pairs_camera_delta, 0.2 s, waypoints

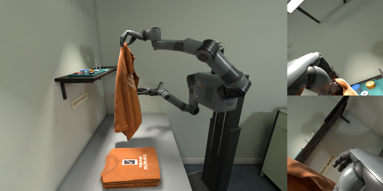R -29 -32 1112, -67 18 -72, -74 -19 65, 62, tips 17 8 124, 27 86 124, 6 86 125, -16 86 121. L -135 -335 879, -69 68 23, 71 57 42, 0, tips 16 -38 124, 24 -52 125, 6 -53 126, -13 -47 121. Base. Camera 722, -2 -96 -29

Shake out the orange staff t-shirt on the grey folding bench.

R: position x=-8 y=+4 z=-16 rotation rx=+0.3 ry=+2.3 rz=+1.1 grip=+1 thumb thumb_x=+0 thumb_y=+0 thumb_z=+0 index index_x=+0 index_y=+1 index_z=-1 middle middle_x=+0 middle_y=+1 middle_z=+0 ring ring_x=+0 ring_y=+0 ring_z=+1 | L: position x=+0 y=+0 z=+0 thumb thumb_x=+5 thumb_y=-32 thumb_z=-14 index index_x=-1 index_y=+19 index_z=-8 middle middle_x=+0 middle_y=+10 middle_z=-5 ring ring_x=+0 ring_y=+0 ring_z=+0 | base forward=+0 left=+0 turn_left=+0.0
